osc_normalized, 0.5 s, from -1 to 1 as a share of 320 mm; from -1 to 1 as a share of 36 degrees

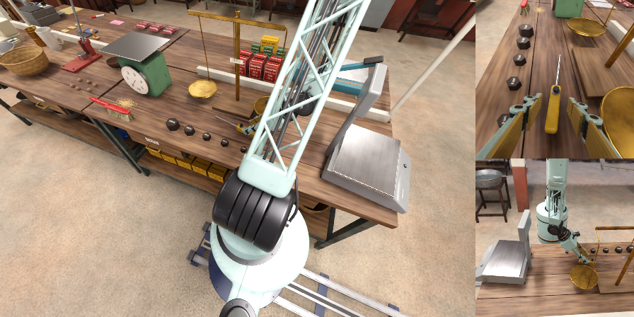R 209 -498 64, 66 -12 -74, -18 -98 0, 60. Base. Camera 8 144 748, 22 -52 -82, -92 -39 0

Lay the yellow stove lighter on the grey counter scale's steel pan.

[0.046, -0.010, -0.087, 0.000, 0.000, 0.000, 0.32, 0.000, 0.000, 0.000]
